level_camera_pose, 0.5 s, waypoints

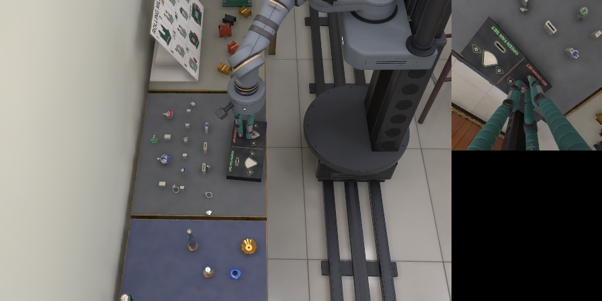R 22 1306 914, 0 100 0, -99 0 12, 21. Base. Camera 1345, -2 84 54, 100 3 0
R505826478500600500401500512021 B500500500

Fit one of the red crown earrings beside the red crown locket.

R501821479
